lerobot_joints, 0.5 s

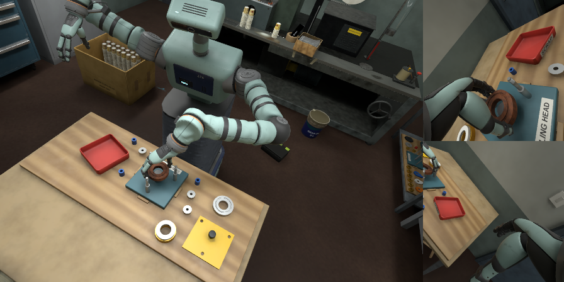R joints 130 107 -64 119 -115 115 -173, 438 -316 265, 0 0 -100, 100 0 0, 81, tips 13 -10 103, 18 89 104, 3 90 105. L joints 102 59 -63 96 104 -78 48, 619 90 87, 0 1 -100, -80 60 0, 60, tips 13 -3 105, 20 -76 106, 5 -76 105. Torso joints 114. Base. Camera 1004 312 740, -66 -13 -74, -36 92 16
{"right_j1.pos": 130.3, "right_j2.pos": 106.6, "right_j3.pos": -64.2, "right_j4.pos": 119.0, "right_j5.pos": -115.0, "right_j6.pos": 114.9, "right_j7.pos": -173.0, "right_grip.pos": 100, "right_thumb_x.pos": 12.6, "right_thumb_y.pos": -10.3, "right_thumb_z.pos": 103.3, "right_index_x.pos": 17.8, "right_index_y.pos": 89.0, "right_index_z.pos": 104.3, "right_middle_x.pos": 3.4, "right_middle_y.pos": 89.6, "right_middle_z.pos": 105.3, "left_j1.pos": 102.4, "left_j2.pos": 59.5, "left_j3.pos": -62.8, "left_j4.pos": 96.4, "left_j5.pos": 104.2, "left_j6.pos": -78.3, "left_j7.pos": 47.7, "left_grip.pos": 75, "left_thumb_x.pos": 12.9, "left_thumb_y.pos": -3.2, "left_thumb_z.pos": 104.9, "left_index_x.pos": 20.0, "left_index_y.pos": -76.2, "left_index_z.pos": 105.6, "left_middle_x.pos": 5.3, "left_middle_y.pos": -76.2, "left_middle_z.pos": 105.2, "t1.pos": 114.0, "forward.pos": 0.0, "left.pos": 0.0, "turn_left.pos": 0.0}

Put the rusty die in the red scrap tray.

{"right_j1.pos": 130.3, "right_j2.pos": 106.6, "right_j3.pos": -64.2, "right_j4.pos": 119.1, "right_j5.pos": -114.9, "right_j6.pos": 114.8, "right_j7.pos": -173.0, "right_grip.pos": 100, "right_thumb_x.pos": 12.6, "right_thumb_y.pos": -10.3, "right_thumb_z.pos": 103.3, "right_index_x.pos": 17.8, "right_index_y.pos": 89.0, "right_index_z.pos": 104.3, "right_middle_x.pos": 3.4, "right_middle_y.pos": 89.6, "right_middle_z.pos": 105.3, "left_j1.pos": 109.6, "left_j2.pos": 54.3, "left_j3.pos": -61.2, "left_j4.pos": 88.9, "left_j5.pos": 112.7, "left_j6.pos": -84.1, "left_j7.pos": 43.7, "left_grip.pos": 56, "left_thumb_x.pos": 13.7, "left_thumb_y.pos": -24.4, "left_thumb_z.pos": 103.5, "left_index_x.pos": 19.0, "left_index_y.pos": -65.8, "left_index_z.pos": 105.6, "left_middle_x.pos": 5.4, "left_middle_y.pos": -64.9, "left_middle_z.pos": 104.0, "t1.pos": 114.1, "forward.pos": 0.0, "left.pos": -0.1, "turn_left.pos": 0.0}
